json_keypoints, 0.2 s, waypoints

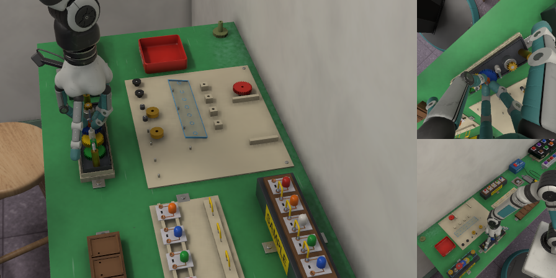R 411 49 62, 0 0 -100, 94 -34 0, 8, tips 0 -12 146, 106 -35 135, 7 12 147, -8 9 147, -109 -35 133. Base. Camera 64 -922 904, 41 63 -66, 85 -53 1
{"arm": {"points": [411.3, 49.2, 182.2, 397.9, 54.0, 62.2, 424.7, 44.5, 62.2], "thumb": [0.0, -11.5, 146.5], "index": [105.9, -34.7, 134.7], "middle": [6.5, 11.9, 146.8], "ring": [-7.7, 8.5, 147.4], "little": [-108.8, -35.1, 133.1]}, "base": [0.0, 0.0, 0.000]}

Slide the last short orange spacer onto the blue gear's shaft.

{"arm": {"points": [411.4, 48.8, 182.4, 397.5, 54.2, 62.4, 425.0, 44.3, 62.3], "thumb": [0.0, -12.7, 146.5], "index": [105.8, -34.7, 134.8], "middle": [6.7, 12.8, 146.8], "ring": [-7.8, 9.6, 147.4], "little": [-109.0, -35.1, 133.0]}, "base": [0.8, -0.4, 0.000]}
